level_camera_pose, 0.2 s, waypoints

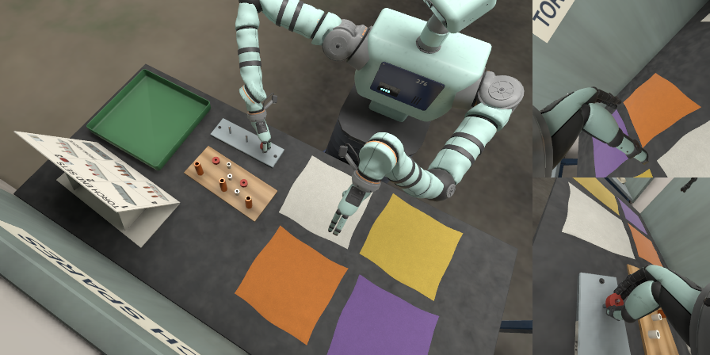R 12 973 588, 0 100 0, 29 0 -96, 21, tips 12 20 105, 17 53 106, 3 54 105. L 205 761 256, 0 100 0, 47 0 88, 81, tips 13 10 103, 18 -89 104, 3 -89 105. Base. Camera 1028, 2 91 42, 100 -2 0
R503743397500600500529500404021t500500500i500500500m500500500 L551690314500600500547500588081t500500500i500500500m500500500 B500500500

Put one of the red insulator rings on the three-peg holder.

R503745397500600500529500404006t502518495i500487496m500495498
